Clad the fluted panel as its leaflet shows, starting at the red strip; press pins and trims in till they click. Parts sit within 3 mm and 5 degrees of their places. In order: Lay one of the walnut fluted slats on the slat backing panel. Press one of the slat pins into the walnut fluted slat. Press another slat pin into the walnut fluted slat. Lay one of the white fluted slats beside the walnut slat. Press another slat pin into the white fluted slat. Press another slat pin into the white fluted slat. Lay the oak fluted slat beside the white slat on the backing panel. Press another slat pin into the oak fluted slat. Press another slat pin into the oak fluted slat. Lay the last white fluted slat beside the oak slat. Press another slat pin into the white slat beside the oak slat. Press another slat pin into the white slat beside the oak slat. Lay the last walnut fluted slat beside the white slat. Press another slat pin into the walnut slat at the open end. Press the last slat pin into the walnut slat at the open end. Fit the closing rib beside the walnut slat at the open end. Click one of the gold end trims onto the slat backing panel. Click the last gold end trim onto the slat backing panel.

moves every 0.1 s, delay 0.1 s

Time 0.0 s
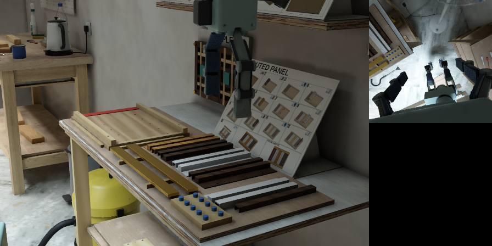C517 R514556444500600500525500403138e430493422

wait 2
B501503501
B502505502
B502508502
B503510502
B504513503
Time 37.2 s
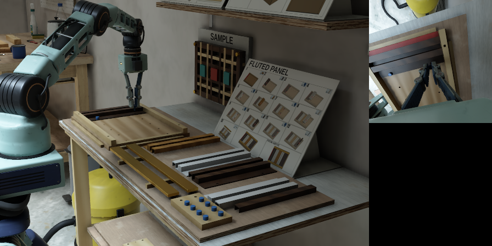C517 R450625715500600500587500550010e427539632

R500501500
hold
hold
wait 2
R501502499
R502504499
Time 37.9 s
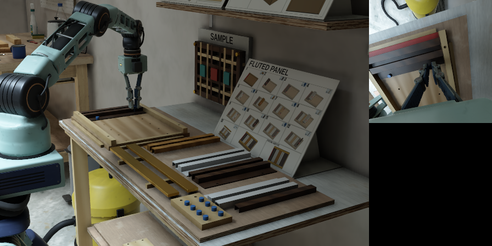C517 R450626715500600501587499550010e427539632

R502505499
R501505500
R500506500
R499506500
R500504500
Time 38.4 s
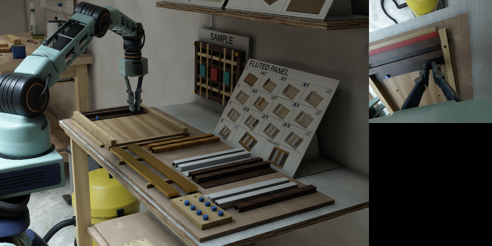C517 R451628715500600500587500550010e427540633

R500503500
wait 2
R500507500
R500512500
R500513500
R500514500
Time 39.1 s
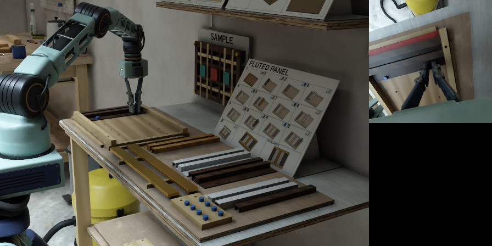C517 R451630715500600501587499550010e428540633

hold
hold
R501504500499500501500
R500499500
R500497500
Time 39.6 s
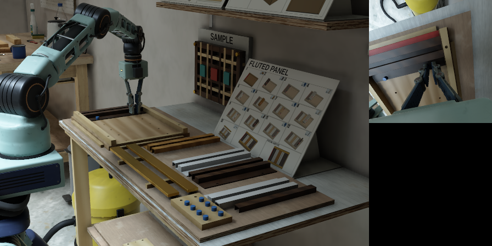C517 R451631715500600500587500550010e428541633

hold
hold
R500497500500500500510
hold
hold
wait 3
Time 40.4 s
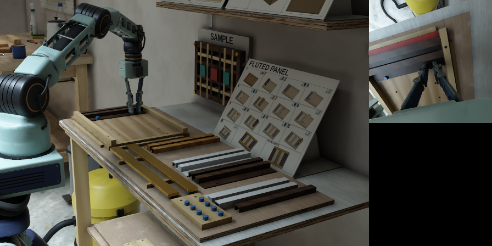C517 R451630715500600500587500549021e428541633

R500498500
R500489499
R505482491500501500500
R514479476
R521483463500505500540
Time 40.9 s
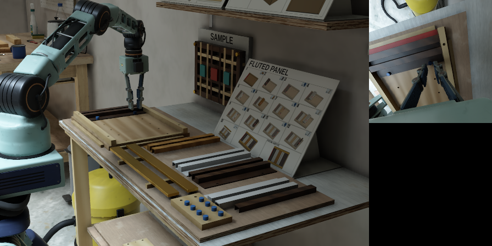C517 R453624711500600500587500549021e429534629

R524490457500510500540
R525497455499515500540
R525500456499518500540
R524500457500519501530
R523500458500518500500
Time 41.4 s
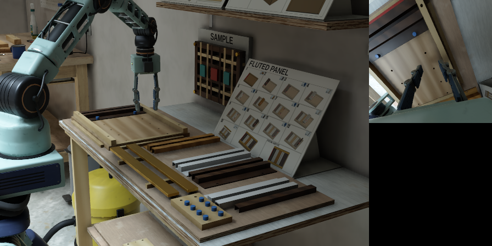C517 R466621687500600501597500523066e433519613

R524499458499518500500
R524500458499519500500
R524500458499519500500
R523500458499519500500
R523499458500519500500
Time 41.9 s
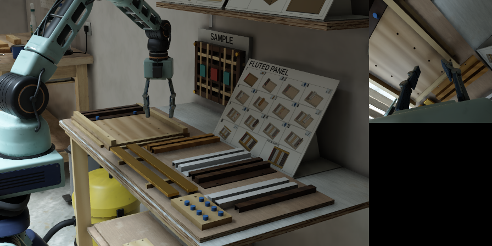C517 R479621664500600500599500488068e433511601

R523500458500518501500
R523500458500518501500
R524500458499519500500
R524500457499519500500
R523500459499518500500
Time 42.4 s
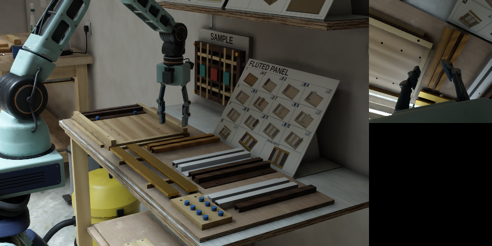C517 R491621641500600501589500455068e435506591

R523500458499518500500
R523500458500519500500
R523500458500519500500
R524500458500519500500
R524500458499518500500
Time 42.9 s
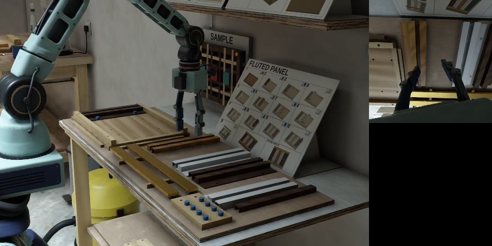C517 R504621619500600501568501426068e438505584

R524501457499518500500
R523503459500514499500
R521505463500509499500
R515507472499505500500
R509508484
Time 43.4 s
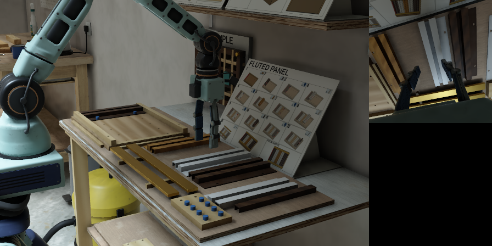C517 R515623598500600500549501413068e443507579

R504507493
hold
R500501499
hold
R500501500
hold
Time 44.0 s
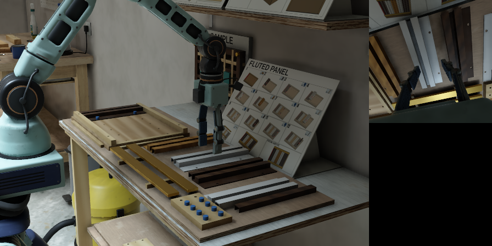C517 R516625596500600500549500413068e444508579

hold
hold
R499495502
R499492505
R497494513501502499500
R496500520501503499500
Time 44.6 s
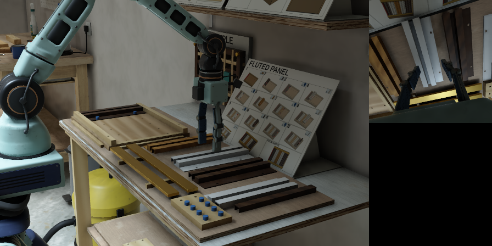C517 R515623599500600500548500413068e443507579

R496504517
R498506508
R499504502
R500502501
hold
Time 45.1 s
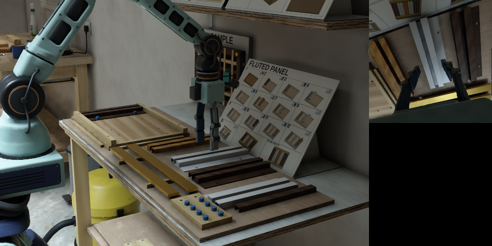C517 R514625604501600501547500412068e443508581

R500501500
hold
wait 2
R500506500
R500513500500500501500
R500518500
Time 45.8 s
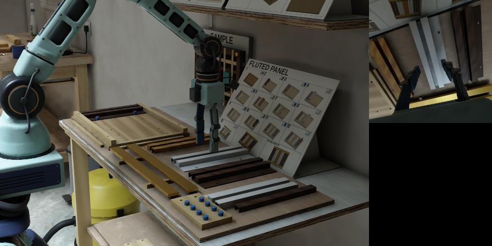C517 R514628604500600501547501412068e445509582

R500517500
R499513499
R500507499
R500503500
hold
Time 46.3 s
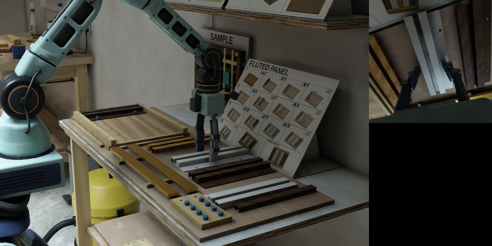C517 R514634604500600501547501412068e447511583

hold
R500500500500500500472
hold
hold
hold
hold
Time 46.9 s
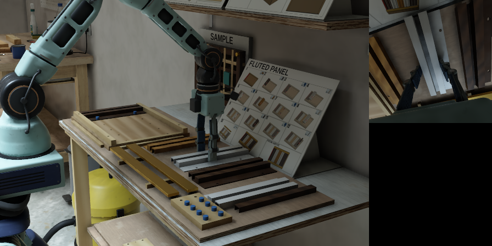C517 R514634604500600501547501412053e447511583

hold
hold
hold
R500495500
R500489500
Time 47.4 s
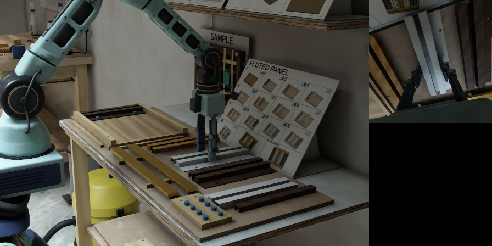C517 R514634604500600501547501412053e447511583

R500482500
R499478501
R492475510
R483476521
R473483532
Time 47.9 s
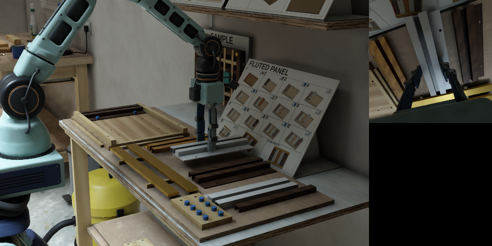C517 R512623607500600501547501412053e440506582

R467491539
R464497543500500500500
R464499542500500499500
R465499542
R465500542501499500500
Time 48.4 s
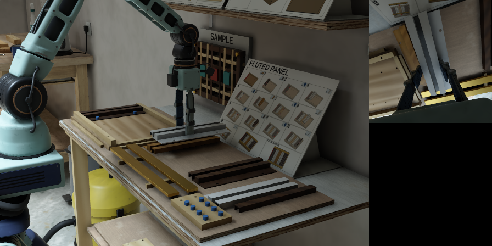C517 R496620626501600500547500412053e432503587

R464500543501499500500
R464500542
R464499542
R465500542501499499500
R465500542
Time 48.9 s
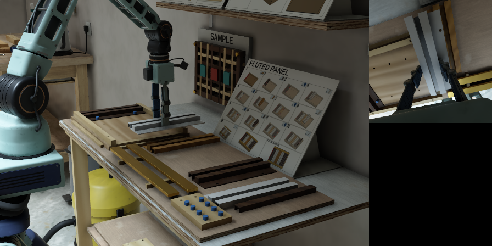C517 R475620651502600501548500412053e423503596

R464500542
R465500542
R465499542501499499500
R465499542
R464500542
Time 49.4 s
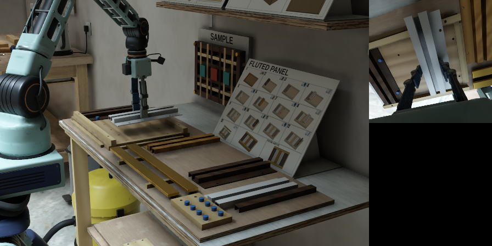C517 R456619674503600502549500413053e417507607

R464501542501500499500
R466501541
R469501536501499499500
R474502531
R482504521
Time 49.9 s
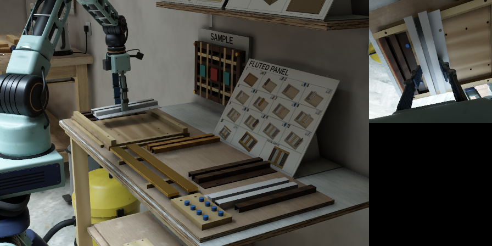C517 R438620695505600502550499413053e411514619

R490504512
R496503505
hold
hold
R500500500
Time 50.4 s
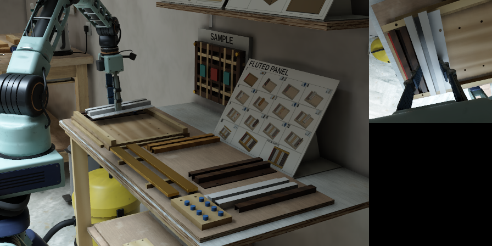C517 R434622700505600503550500413053e410516621

R500500500
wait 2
R500504499
R499507499
R499508499
R499506500
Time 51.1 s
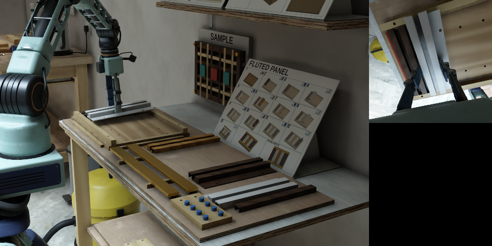C517 R434624700505600503550500413053e410517621

R499505499
R499505499
R499505499499500501500
R500506500
R500507500498500502500
